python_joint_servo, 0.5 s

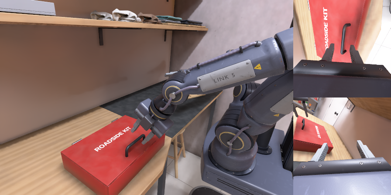R joints 58 51 79 139 -35 -21 -78, 400 -4 230, 50 86 0, 66 -39 64, 80. L joints -8 -22 -31 133 -27 31 -102, 328 357 146, 52 0 -85, -85 0 -52, 43. Torso joints 442. Base. Camera 56 736 471, 51 -77 -38, -83 -56 2
right.servo_j([1.011, 0.889, 1.371, 2.421, -0.617, -0.362, -1.364])
right.gripper.move(0.080)
left.servo_j([-0.133, -0.376, -0.536, 2.324, -0.464, 0.537, -1.781])
left.gripper.move(0.043)
torso.move(0.442)
base.move(0.000, 0.000, 0.000)

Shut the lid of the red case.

right.servo_j([1.011, 0.887, 1.372, 2.422, -0.616, -0.362, -1.363])
left.servo_j([-0.159, -0.363, -0.506, 2.087, -0.414, 0.871, -1.830])
left.gripper.move(0.062)
